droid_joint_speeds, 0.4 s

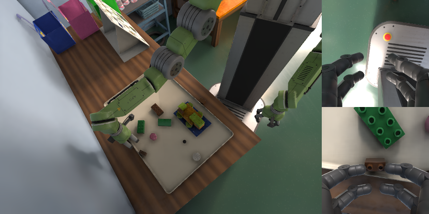R joints 14 37 15 44 141 117 43, 627 -330 777, 0 0 -100, 10 99 0, 26, tips 18 -21 130, 18 22 130, -18 14 130, -18 -14 130. L joints -7 -45 1 107 160 74 -98, 125 192 559, 0 0 -100, 11 -99 0, 40, tips 18 28 146, 18 -28 146, -18 -28 146, -18 28 146. Torso joints 662. Base. Camera 642 17 1516, -28 -36 -89, -54 82 -17

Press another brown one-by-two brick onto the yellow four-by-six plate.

[0.00, 0.00, 0.00, 0.00, 0.00, 0.00, 0.00, 0.91, 0.000, 0.012, -0.002, 0.000, -0.015, -0.005, 0.000, -0.010, -0.006, 0.000, 0.010, -0.006, 0.00, 0.00, 0.00, 0.00, 0.00, 0.00, 0.00, 0.68, 0.000, 0.000, 0.000, 0.000, 0.000, 0.000, 0.000, 0.000, 0.000, 0.000, 0.000, 0.000, 0.000, 0.000, 0.000, 0.000]
